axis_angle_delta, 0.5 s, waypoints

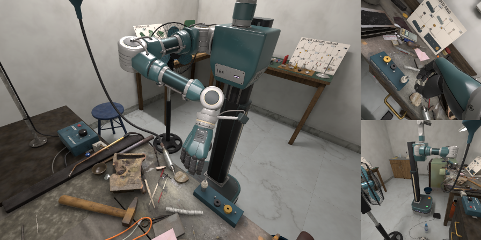R 430 141 918, -1 0 -100, 94 33 -1, 13, tips 16 33 124, 21 60 126, 4 61 126, -12 54 122, -28 56 110. Base. Camera 765 335 1371, -62 -53 -58, -68 74 5

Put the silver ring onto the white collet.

position: -0.6 3.2 0.1; rotation: 0.01 -0.09 -1.00 3.0; gripper: 0.1; thumb: 0.0 0.8 -0.2; index: 0.0 -0.5 -0.1; middle: 0.0 -0.3 -0.1; ring: 0.0 0.0 0.0; little: 0.0 0.0 0.0
base: 0.0 0.0 0.0
